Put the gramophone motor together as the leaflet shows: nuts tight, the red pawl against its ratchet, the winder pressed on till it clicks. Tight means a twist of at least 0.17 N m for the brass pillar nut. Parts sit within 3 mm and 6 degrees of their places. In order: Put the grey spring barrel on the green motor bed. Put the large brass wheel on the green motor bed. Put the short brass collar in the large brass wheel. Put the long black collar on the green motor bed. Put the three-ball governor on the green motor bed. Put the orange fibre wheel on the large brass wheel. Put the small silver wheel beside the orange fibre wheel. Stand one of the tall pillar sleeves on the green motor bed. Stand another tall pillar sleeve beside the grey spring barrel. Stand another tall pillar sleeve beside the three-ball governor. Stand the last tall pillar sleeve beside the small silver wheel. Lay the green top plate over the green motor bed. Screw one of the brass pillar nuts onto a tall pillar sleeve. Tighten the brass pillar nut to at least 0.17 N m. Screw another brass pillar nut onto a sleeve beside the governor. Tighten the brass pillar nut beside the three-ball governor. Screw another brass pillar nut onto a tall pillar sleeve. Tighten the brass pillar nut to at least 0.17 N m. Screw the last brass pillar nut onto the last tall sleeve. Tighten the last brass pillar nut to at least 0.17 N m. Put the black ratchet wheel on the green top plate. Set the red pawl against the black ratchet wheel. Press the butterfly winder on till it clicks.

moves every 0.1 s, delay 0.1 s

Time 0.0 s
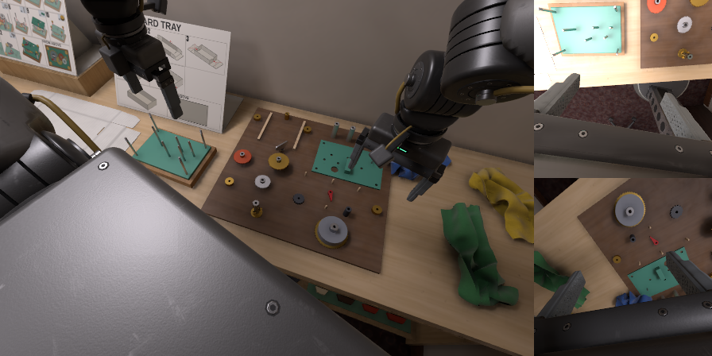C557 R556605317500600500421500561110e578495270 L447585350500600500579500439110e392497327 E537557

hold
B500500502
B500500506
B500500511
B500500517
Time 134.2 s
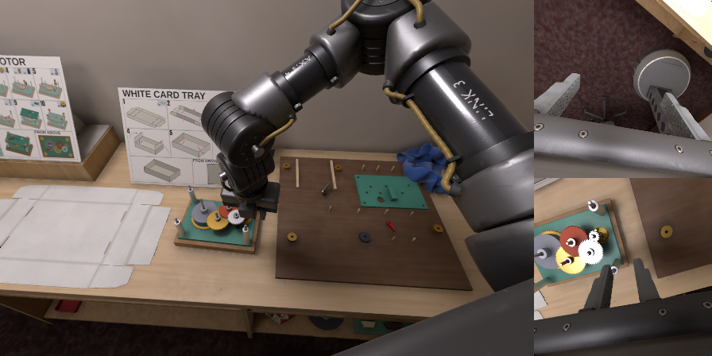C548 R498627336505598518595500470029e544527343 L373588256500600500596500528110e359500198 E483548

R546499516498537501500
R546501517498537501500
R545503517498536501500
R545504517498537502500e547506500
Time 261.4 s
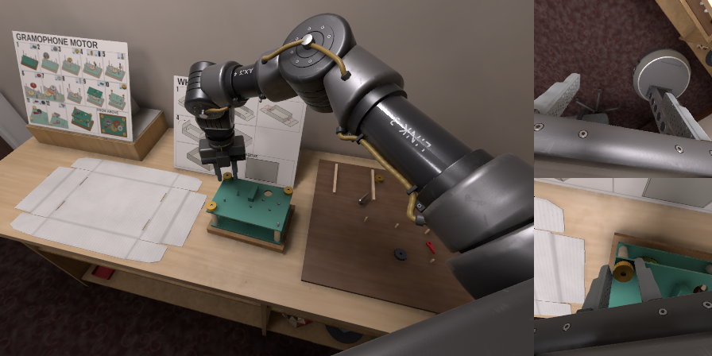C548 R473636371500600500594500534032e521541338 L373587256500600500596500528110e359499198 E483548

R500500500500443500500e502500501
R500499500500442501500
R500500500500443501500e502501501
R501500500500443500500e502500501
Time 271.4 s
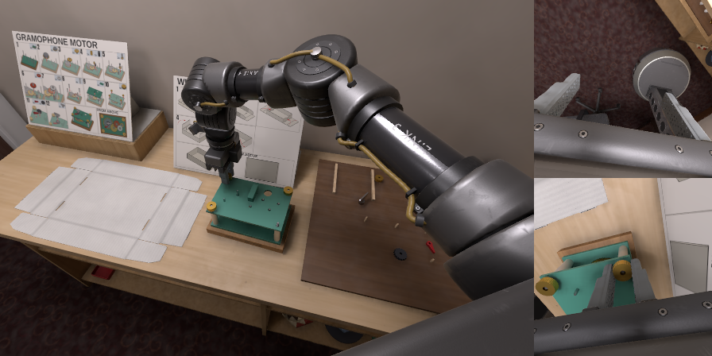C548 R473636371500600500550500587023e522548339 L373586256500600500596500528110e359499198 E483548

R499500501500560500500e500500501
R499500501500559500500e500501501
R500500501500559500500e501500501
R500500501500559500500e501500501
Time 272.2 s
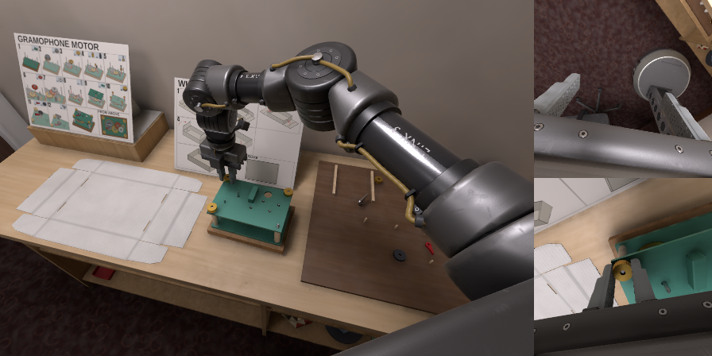C548 R473637371500600500582500443023e522549340 L373588256500600500596500528110e359500198 E483548

R500500501500558500500e500498499
R501500501500558500500e501499500
R501500501500558500500e499499500
R501500501500558500500e499500499 Le501502499
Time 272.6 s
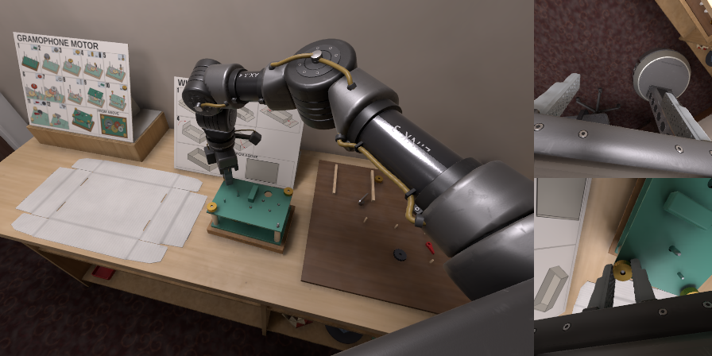C548 R473637371500600500514500401023e522549340 L373587256500600500596500528110e359499198 E483548

R501500501500559500500e499499500
R501500500500558500500e499502500 Le502503498
R501500500499558500500e501499500
R501500500499558500500
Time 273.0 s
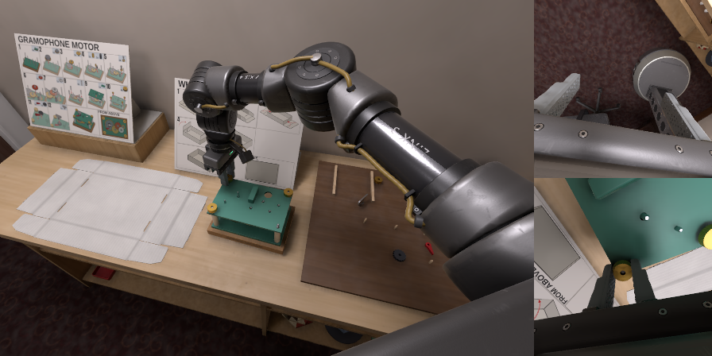C548 R473637371500600500437500423023e523549340 L373588256500600500596500528110e359500198 E483548

R501500500500552500500e499502500
R500500500500531500500 Le501501500
Re500498500
hold
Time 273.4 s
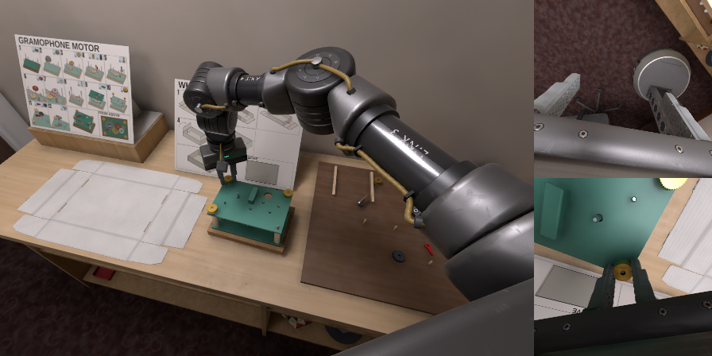C548 R473638371500600500405500470023e523551340 L373588256500600500596500528110e359500198 E483548

hold
R500500500500500500510
hold
hold
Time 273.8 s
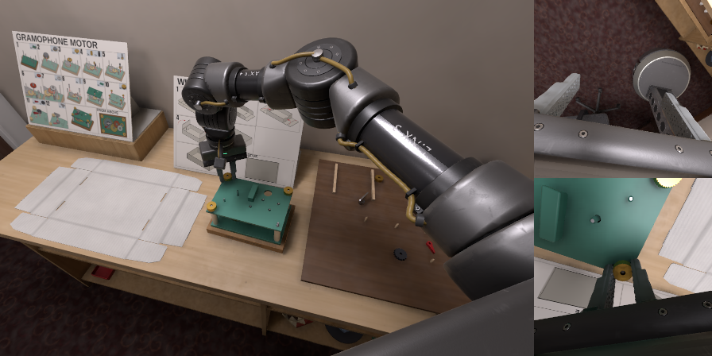C548 R473637371500600500404500470023e523549339 L373587256500600500596500528110e359499198 E483548

hold
R501500500500499500500
R501500500500482500500
R501500500500459500500
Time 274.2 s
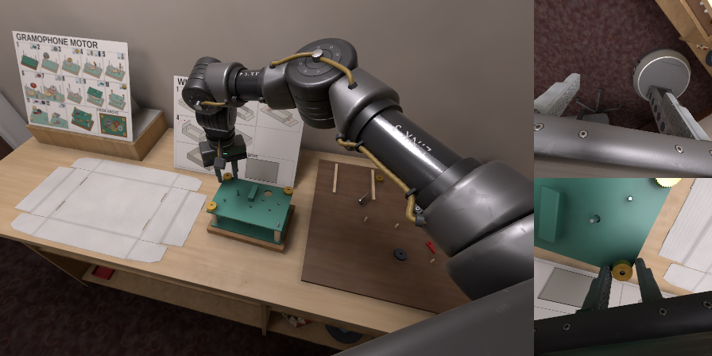C548 R473637371500600500405500468033e523548340 L373587256500600500596500528110e359499198 E483548

R500500499500443500500
R500499500500439500500e496485497
R500499500500438500500
R500499500500439500500
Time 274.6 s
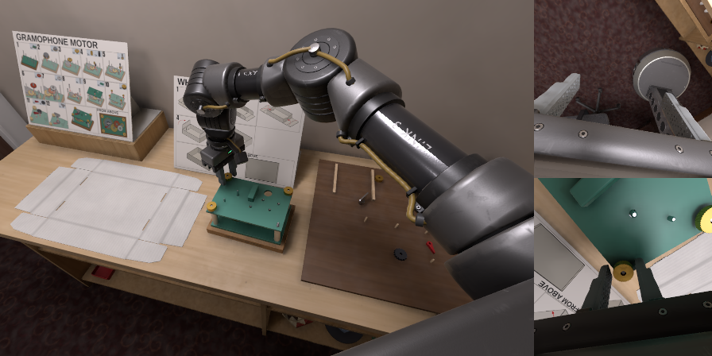C548 R473637371500600500456500410033e521543339 L373587256500600500596500528110e359499198 E483548

R500500500500438500500e497496498
R500499500501439500500e500500500
R501500500501438500500
R501500500500438500500e501497500
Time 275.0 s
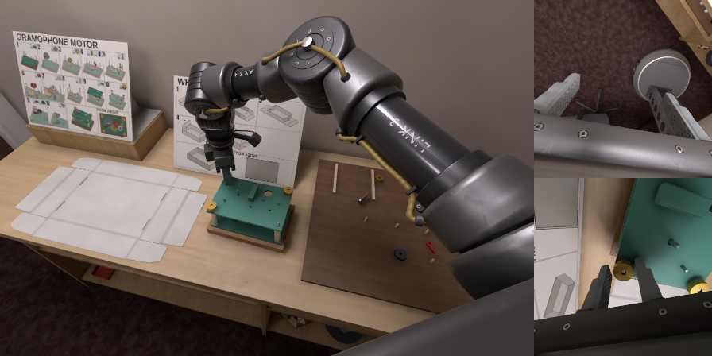C548 R473637371500600500541500409033e521541338 L373587256500600500596500528110e359499198 E483548

R500500500500439500500e500501500
R500500500500439500500e500501500
R500499500500438500500e500499500
R500500500500437500500e502500501
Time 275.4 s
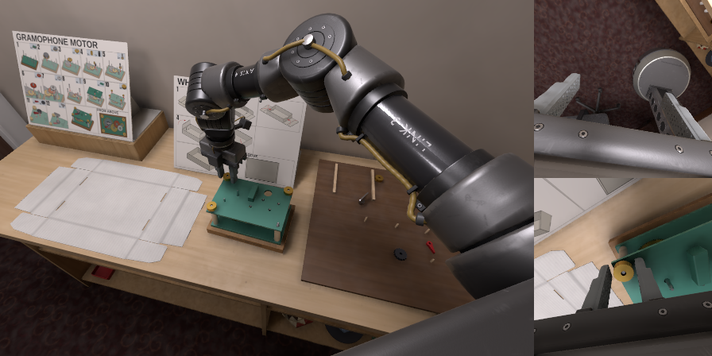C548 R474636371500600500596500473033e521541338 L373587256500600500596500528110e359499198 E483548

R500500500500437500500e502500501
R500500500500438500500e502500501
R500499500500439500500e502500501
R500499500500438500500e502500501
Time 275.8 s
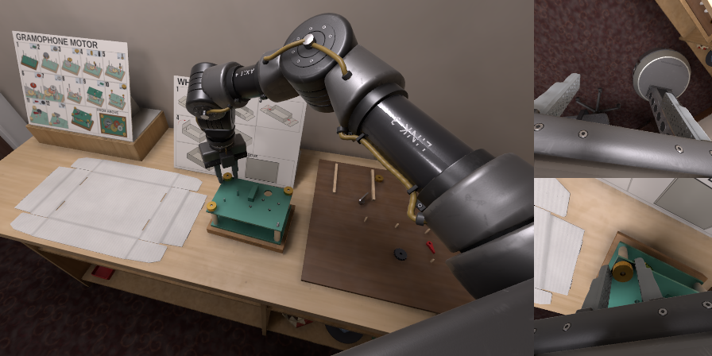C548 R473636371500600500582500557033e521541338 L373587256500600500596500528110e359499198 E483548

R500500500500438500500e500500500
R500500500500438500500e500500500
R500500500500438500500e500499500
R500500500500439500500e500500500
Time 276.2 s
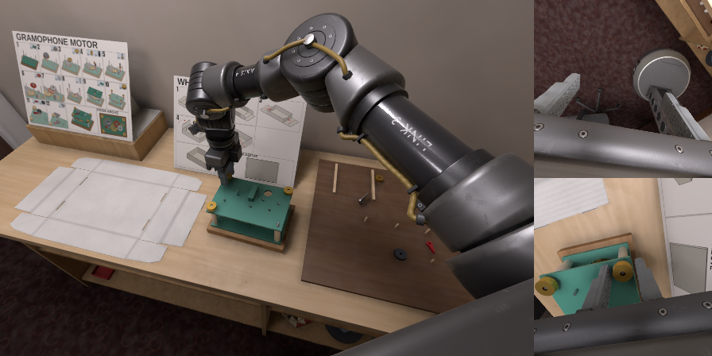C548 R473636371500600500509500600033e521541338 L373587256500600500596500528110e359499198 E483548

R500500500499455500500
R501500500499479500500
hold
hold
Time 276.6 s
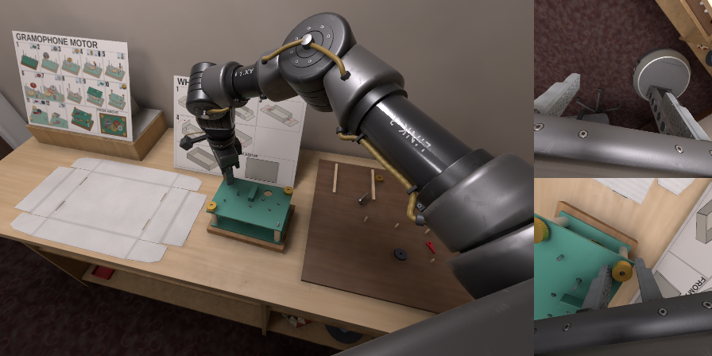C548 R474636371500600499458501591033e521541338 L373587256500600500596500528110e359499198 E483548

hold
R500500500500500500467
hold
hold
hold
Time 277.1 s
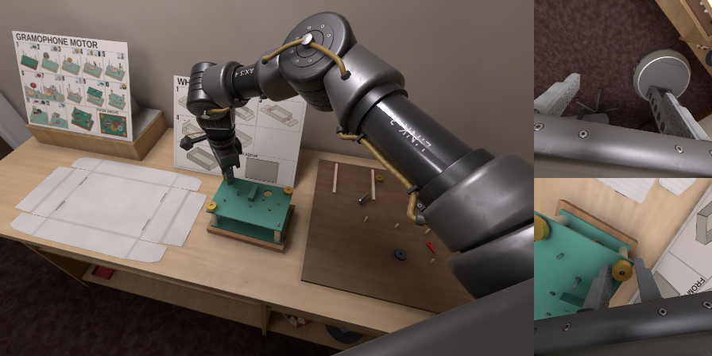C548 R474636371500600499458501591023e521541338 L373587256500600500596500528110e359499198 E483548

hold
hold
R500500500501507500500
R500500500501526500500
R499500500500545500500
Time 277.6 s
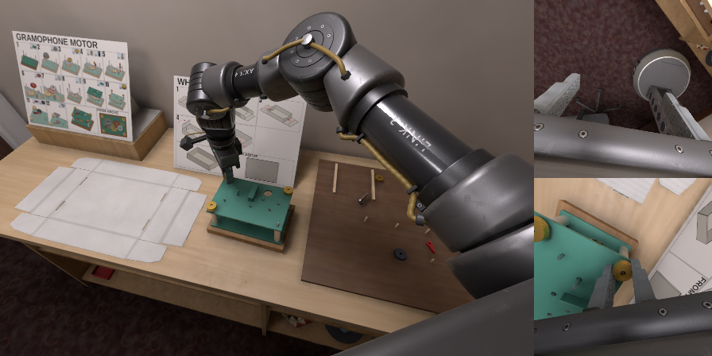C548 R474636371500600500465500594023e521541338 L373587256500600500596500528110e359499198 E483548

R499500500500554500500
R499499501500556500500
R500499501500556500500
R500499501500555500500
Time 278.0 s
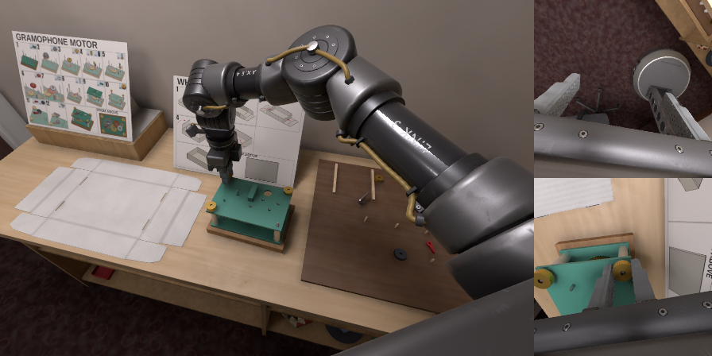C548 R473636371500600500538500592023e522547339 L373587256500600500596500528110e359499198 E483548

R500499501500556500500e501505501
R500499501500556500500e500502500
R500499501500556500500e500498500
R500499501500556500500e500498499
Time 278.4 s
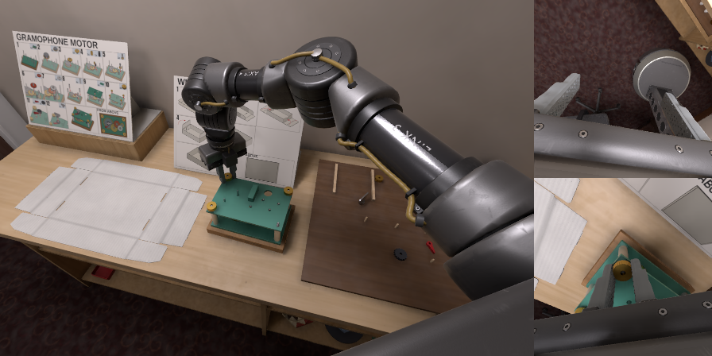C548 R473636371500600499592500539023e522548340 L373587256500600500596500528110e359499198 E483548

R500499501500556500500e500497499
R500499501500556499500
R500499501500556499500e498500500
R500499501500554499500e498497500
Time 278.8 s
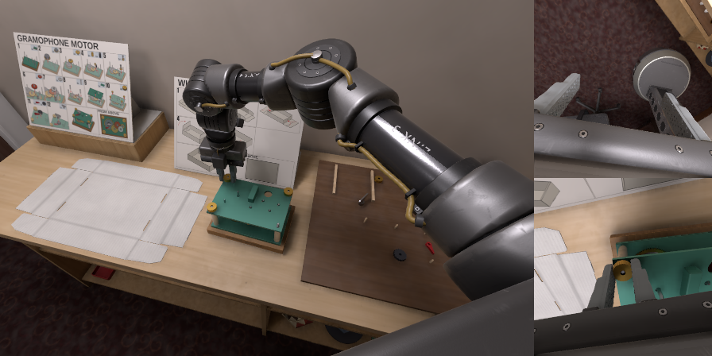C548 R473637371500600499592500461023e522550339 L373588256500600500596500528110e359500198 E483548

R500499501500546499500
R500499501500538499500
R500499501500528500500e500500499
R500499501500522500500
